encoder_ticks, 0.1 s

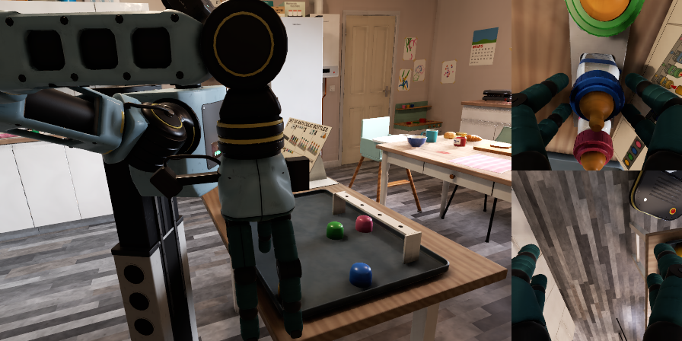R joints 46 124 -38 123 -64 88 80, 291 -448 294, 0 0 -100, -34 94 0, 112, tips 19 -66 131, 19 66 131, -19 66 131, -19 -66 131. L joints 87 127 -101 80 -86 77 -5, 103 711 115, 0 0 -100, 73 68 0, 56, tips 19 36 131, 19 -36 131, -19 -36 131, -19 36 130. Torso joints 732. Base. Camera 348 -717 492, -19 94 -29, 98 18 -5
2576,3455,1613,3449,1316,3051,2956,112,19,-66,131,19,66,131,-19,66,131,-19,-66,131,3044,3498,898,2956,1068,2928,1990,56,19,36,131,19,-36,131,-19,-36,131,-19,36,130,732,0,0,2048

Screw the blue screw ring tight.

2576,3455,1611,3450,1315,3049,2956,112,19,-66,131,19,66,131,-19,66,131,-19,-66,131,3037,3496,895,2957,1073,2922,2413,56,19,36,131,19,-37,131,-19,-37,131,-19,36,131,733,0,0,2048
